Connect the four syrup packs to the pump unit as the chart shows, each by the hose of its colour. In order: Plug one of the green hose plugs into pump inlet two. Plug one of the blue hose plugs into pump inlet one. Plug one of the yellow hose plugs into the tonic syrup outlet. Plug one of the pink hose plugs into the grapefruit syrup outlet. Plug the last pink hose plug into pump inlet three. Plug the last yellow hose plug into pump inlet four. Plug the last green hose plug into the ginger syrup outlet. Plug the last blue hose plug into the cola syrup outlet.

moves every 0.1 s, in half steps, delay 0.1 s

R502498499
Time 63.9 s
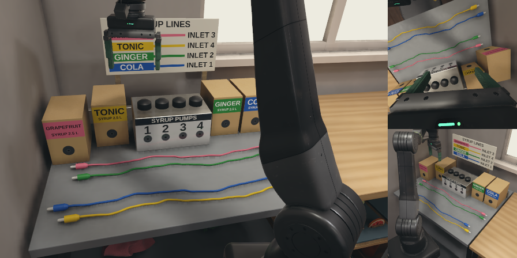C531 R462567436500600500400500497110e520497364

R502504499
R504516498e500518500
R504532498e502536499
R501544497e500544500
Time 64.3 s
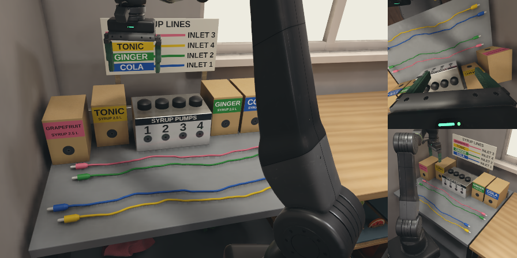C531 R462571436500600500400500497110e520501364

R501548497e500542500
R502546499e500542500
R502542499e500542500
R502540499e500542500
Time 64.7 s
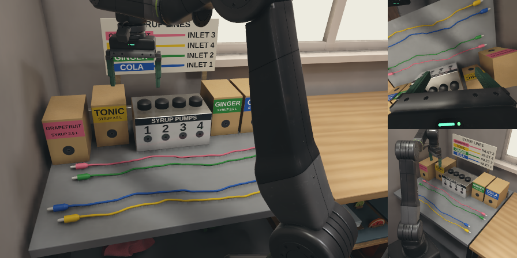C531 R462581436500600500400500497110e520510364

R504538498e500542500
R504530498e502542499
R502514499e502530499
hold
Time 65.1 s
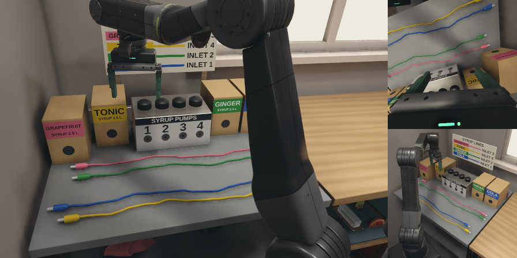C531 R462588436500600500400500497110e520519364

hold
hold
hold
R498504496502496499495
R496506495503488501481
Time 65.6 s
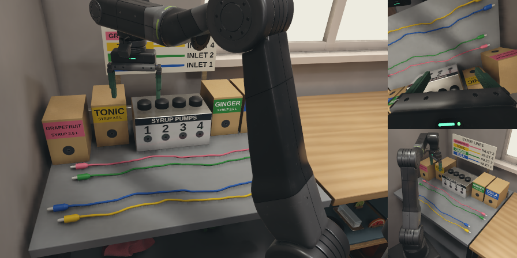C531 R462588436500600500400500497110e520519364

R490510491505478502500
R485514491507472501465
R482518488510468502500
R480520489510466502485
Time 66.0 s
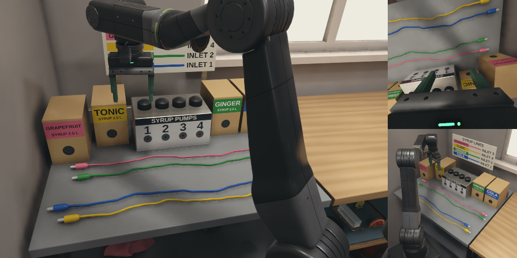C531 R459591434499600504402500480075e520518362

R479518487510464502500
R478518490509464505484
R480518489509464505500
R479518487509464505488
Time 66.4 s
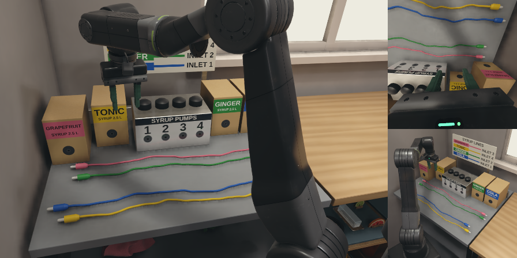C531 R454595432495599510411500454044e519518360

R476520486508464507500
R477518488508464507496
R477518488508464507500
R477518488508464507500
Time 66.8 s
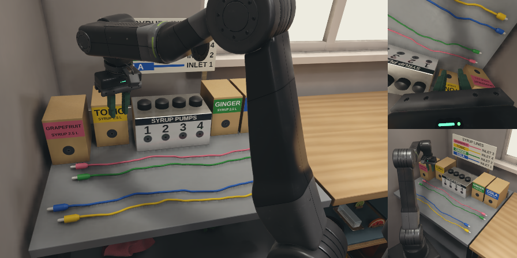C531 R448600430487598514427500432028e519517358

R477518488506464508500
R478518486506466508500
R478518486506466508500
R478518486504464509500
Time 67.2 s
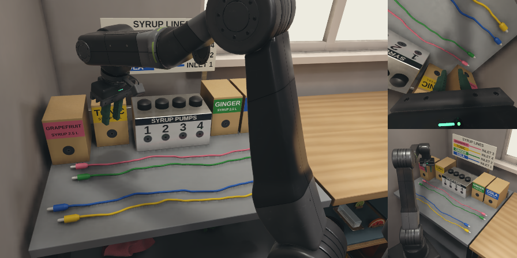C531 R443604427478596514448500415028e519517358

R476518486504464509500
R476518486504464509500
R477520484502464510500
R477524484502464510500
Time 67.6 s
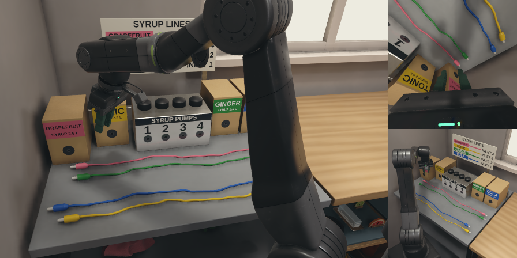C531 R438608424468594509473500404028e518518359

R475536483500464511500
R471548480500464509500
R469556479500466509500
R468562477500466511500
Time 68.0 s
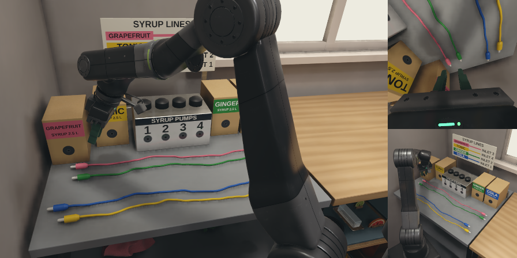C531 R431617420460592500500500400028e512521362

R471564478498466510500
R473558479498468510500
R480542485499476507500
R489526490500486504500
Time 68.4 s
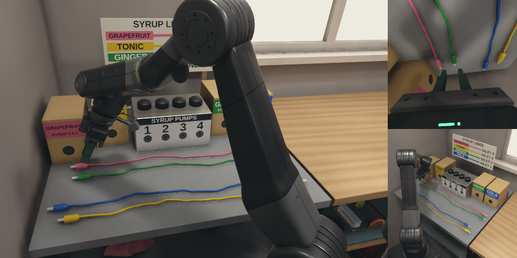C531 R425631416456589489524500403028e505527368

R495512494499492503500
hold
R502498499500500500500
hold
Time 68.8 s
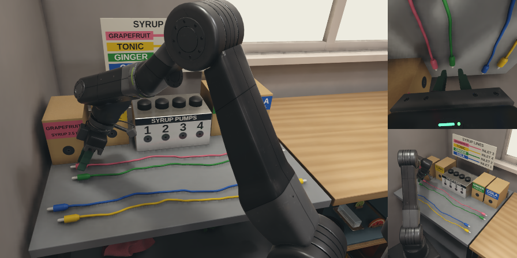C531 R423633415455588486529500404028e504528369

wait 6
R504496498
hold
hold
hold
R501504497
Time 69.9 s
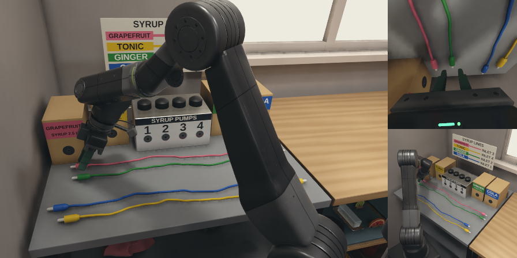C531 R424633415455588486529500404028e504528369

R501510497500502500500
R501522497
R501530497500502500500
R499536498502504499500
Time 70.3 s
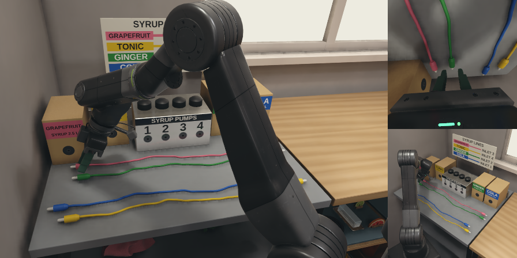C531 R423637415455588487528500404028e502529370

R499534498
R501524497501502502500
R502514499
R502506499500502500500
